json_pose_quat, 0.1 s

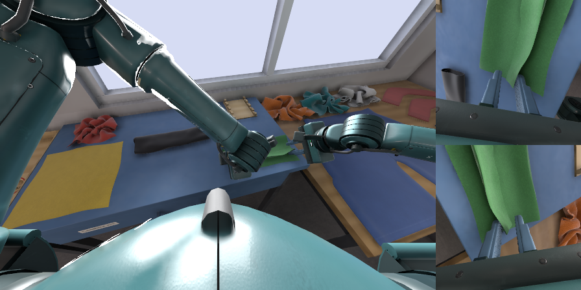R 432 -256 825, 50 20 -84, 82 18 54, 22. L 385 -41 827, 53 8 -84, -83 -17 -53, 22. Base. Head 0 49. Camera 108 0 1211, 66 0 -75, 0 -100 0
{"right": {"position": [0.432, -0.256, 0.825], "rotation": [0.143, 0.592, 0.754, 0.244], "gripper": 0.022}, "left": {"position": [0.385, -0.041, 0.827], "rotation": [0.206, -0.741, 0.610, -0.188], "gripper": 0.022}, "base": [0.000, 0.000, 0.000], "head": [0.002, 0.851]}

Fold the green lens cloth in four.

{"right": {"position": [0.431, -0.257, 0.828], "rotation": [0.143, 0.593, 0.754, 0.244]}, "left": {"position": [0.384, -0.041, 0.829]}}
